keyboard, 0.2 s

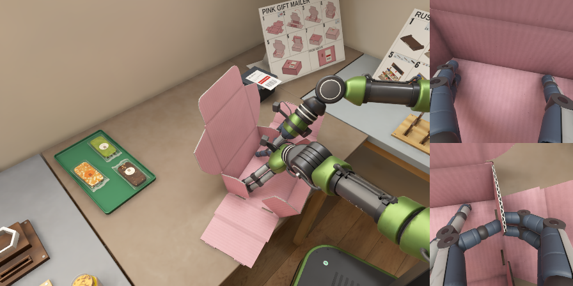R 197 653 646, -30 89 34, 56 -12 82, 0, tips 0 -7 128, 12 8 130, -12 8 131. L 115 672 540, -62 75 23, 41 5 91, 126, tips 0 75 145, 12 -74 147, -12 -73 147. Base. Camera 692, 1 72 70, 100 -1 0

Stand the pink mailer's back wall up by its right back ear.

R> d3 f7 s1 middle 0 -1 0 L> x9
